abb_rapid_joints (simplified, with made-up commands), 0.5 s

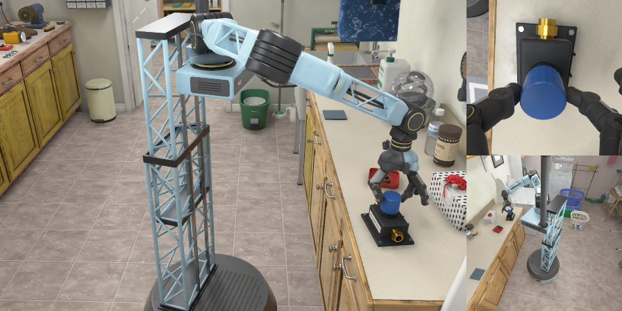R joints 55 82 63 99 95 -62 -164, 710 -142 128, -1 1 -100, 91 42 0, 50, tips 0 -39 176, 30 95 176, 0 35 178, -30 95 176. Torso joints 841. Base. Camera 677 -1508 962, -30 83 -47, 94 33 -2
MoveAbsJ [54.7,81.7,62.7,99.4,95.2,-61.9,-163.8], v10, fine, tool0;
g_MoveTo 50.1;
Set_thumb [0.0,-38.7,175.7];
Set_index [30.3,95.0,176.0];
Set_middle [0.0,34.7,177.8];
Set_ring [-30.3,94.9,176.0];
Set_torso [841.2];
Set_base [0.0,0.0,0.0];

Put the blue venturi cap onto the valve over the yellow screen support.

MoveAbsJ [54.6,81.7,62.6,99.5,95.2,-61.8,-163.6], v10, fine, tool0;
g_MoveTo 35.5;
Set_thumb [0.0,-24.5,172.8];
Set_index [30.3,94.6,176.2];
Set_middle [0.0,12.9,172.0];
Set_ring [-30.3,94.6,176.2];
